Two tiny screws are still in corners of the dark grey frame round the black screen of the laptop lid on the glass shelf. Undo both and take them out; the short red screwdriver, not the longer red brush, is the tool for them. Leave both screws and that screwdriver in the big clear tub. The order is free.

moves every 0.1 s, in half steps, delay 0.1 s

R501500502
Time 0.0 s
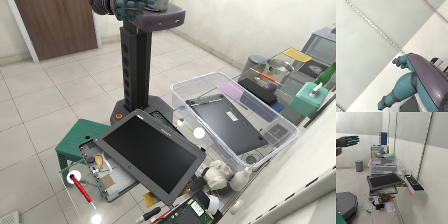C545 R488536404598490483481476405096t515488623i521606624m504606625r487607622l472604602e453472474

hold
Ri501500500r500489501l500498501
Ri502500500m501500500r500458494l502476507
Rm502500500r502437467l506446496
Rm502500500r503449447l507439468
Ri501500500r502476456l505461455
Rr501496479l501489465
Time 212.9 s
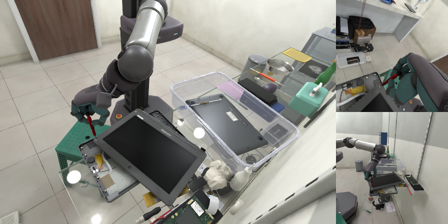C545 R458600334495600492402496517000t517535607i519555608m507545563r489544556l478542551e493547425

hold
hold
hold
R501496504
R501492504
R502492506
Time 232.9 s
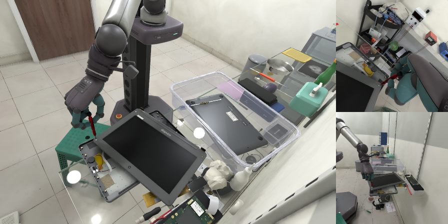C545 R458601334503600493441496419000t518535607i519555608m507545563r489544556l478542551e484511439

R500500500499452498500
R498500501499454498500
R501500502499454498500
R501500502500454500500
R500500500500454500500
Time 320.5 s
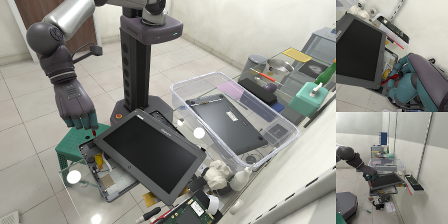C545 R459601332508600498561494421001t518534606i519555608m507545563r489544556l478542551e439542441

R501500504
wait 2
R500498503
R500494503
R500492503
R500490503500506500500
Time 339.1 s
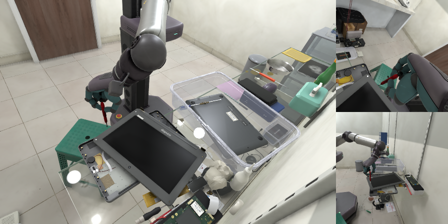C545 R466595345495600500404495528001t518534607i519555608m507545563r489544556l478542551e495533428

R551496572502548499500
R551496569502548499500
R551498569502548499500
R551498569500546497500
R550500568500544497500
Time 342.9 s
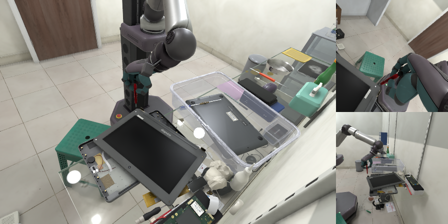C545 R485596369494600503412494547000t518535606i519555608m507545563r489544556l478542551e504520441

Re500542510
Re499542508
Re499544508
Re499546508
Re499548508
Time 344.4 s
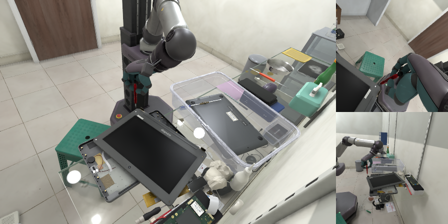C545 R485596370494600503412494547001t519535607i519555608m507545563r489544556l478542551e503546445

hold
hold
R498504501
R498508501500498500500
R498512501502498499500
R498514501
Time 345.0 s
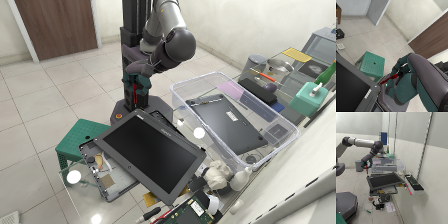C545 R484597369494600503412493547001t519535607i519555608m507545563r489544556l478542551e503547445

R498516501502498499500
R497518502500498497500
R497516502500498497500
R497512502500498497500
R498506501502498499500
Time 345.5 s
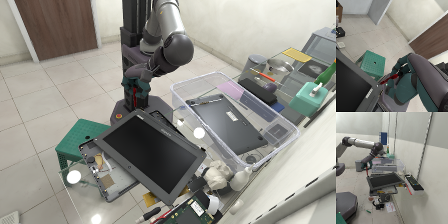C545 R484600369495600504411494546001t519535607i519555608m507545563r489544556l478542551e502547445

hold
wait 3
R501500502
R502502503
R502504503
R501504504
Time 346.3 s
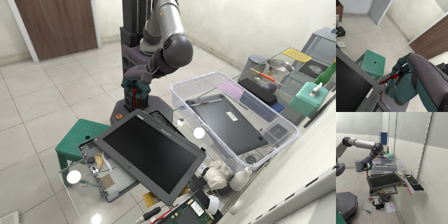C545 R484601369496600504411494545001t519535607i519555608m507545563r489544556l478542551e502547445

R500502503
hold
hold
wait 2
R498502501500486500500
R498502501500472500500
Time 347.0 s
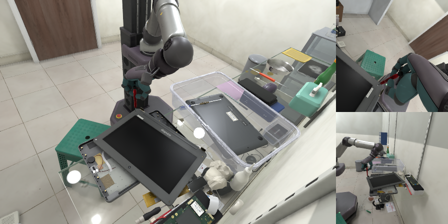C545 R484601369496600504411494545000t519535606i520555608m507545563r489544556l478542551e502547445

R500500503500460500500
R500500503500454500500
R500500503500452500500
R500500503500452500500
R500500503500454500500
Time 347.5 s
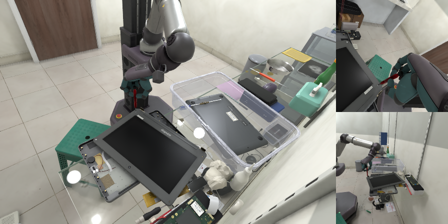C545 R484601369495600503402494519001t519535606i520555608m507545563r489544556l478542551e502540451

R500500500500454500500
R498500501500454500500e485472539
R500500500500454500500
R498500501498454501500
R498500501498454501500
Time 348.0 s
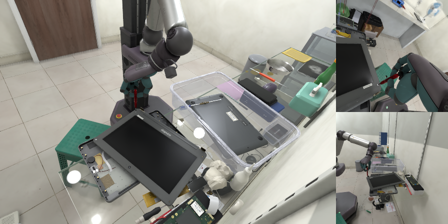C545 R484601369494600502401495487001t519535606i520555608m507545563r489544556l478542551e500533459

R498500501500454500500
R498500501500454500500
R498500501500454500500
R500500503500454500500
R500500503500454500500
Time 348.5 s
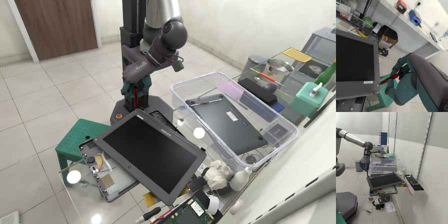C545 R484601369494600500410494456001t519535606i520555608m507545563r489544556l478542551e497528467

R498500501500454500500
R498500501500454500500
R500500500500454500500
R498500501500454500500
R498500501497454500500
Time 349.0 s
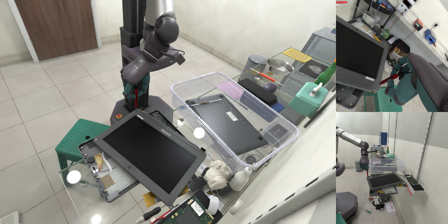C545 R484601369494600498429494430001t519535606i520555608m507545563r489544556l478542551e493524474

R498500501497454500500
R498500501499454498500
R498500501500454500500
R498500501500454500500
R498500501500454500500
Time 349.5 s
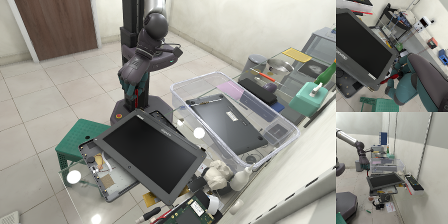C545 R484601368495600496455494411001t519535606i520555608m507545563r489544556l478542551e488522479

R498500501500454500500e460498511
R498500501500454500500
R498500501500454500500
R498500501500454500500
R500500500499454498500
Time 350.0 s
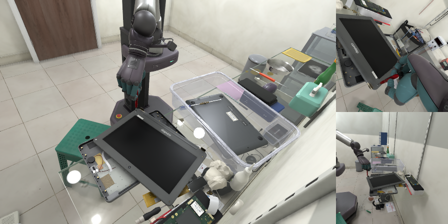C545 R484601368496600495486494401001t519535606i520555608m507545563r489544556l478542551e481521482

R500500500499454498500
R500500500500454500500
R498500501500454500500
R498500501500454500500
R498500501500454500500
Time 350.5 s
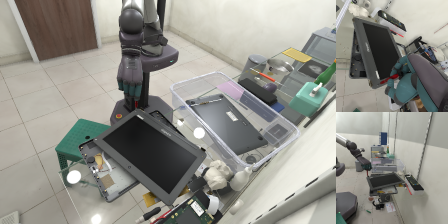C545 R485601368498600494518495402001t519535606i520555608m507545563r489544556l478542551e471523481

R500500500500454500500
R501500502500454500500
R501500502500454500500
R500500503500454500500
R498500501499454498500
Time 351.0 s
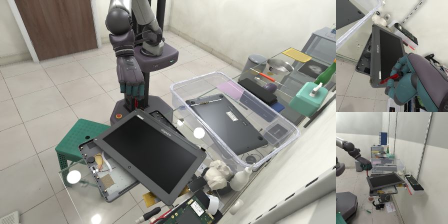C545 R485601368500600494548495412001t519535606i520555608m507545563r489544556l478542551e459528479

R498500501500454497500e436544473
R500500500502454499500
R501500502500454500500
R501500502500454500500
R500502503500454500500
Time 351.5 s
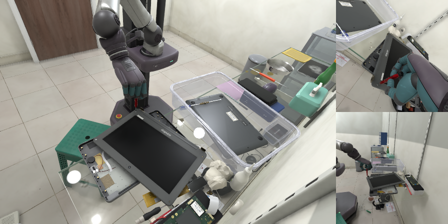C545 R485601368502600494573494432001t519535606i520555608m507545563r489544556l478542551e448536474

R501502502500454500500
R501502502500454500500
R501500502500454500500t499505498i500495498
R500500503500454500500
R501500502500454500500
